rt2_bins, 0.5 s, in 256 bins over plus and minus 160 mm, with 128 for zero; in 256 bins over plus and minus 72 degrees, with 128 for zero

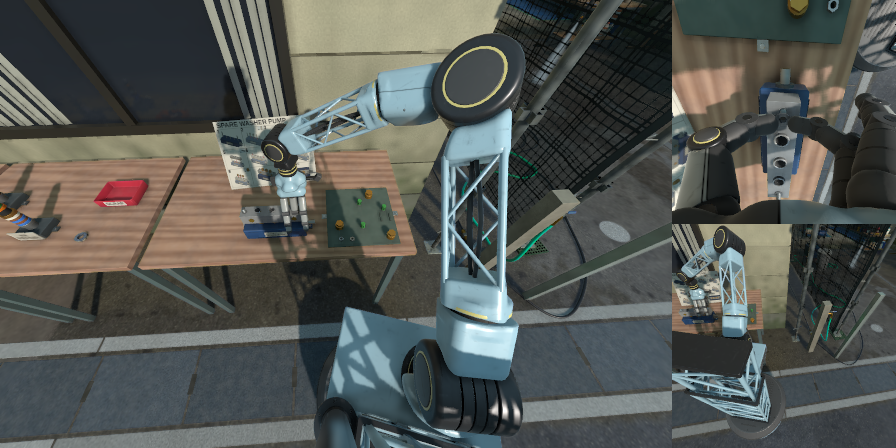R 510 487 966, 3 -3 -100, -96 -29 -2, 11, tips 0 -19 158, 30 100 174, 0 15 160, -30 105 172. Base. Camera 10 220 1626, 56 13 -82, 23 -97 0

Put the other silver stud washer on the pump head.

0 128 128 119 128 128 128 255 128 128 128 128 128 128 128 128 128 128 128 128 128 128 128
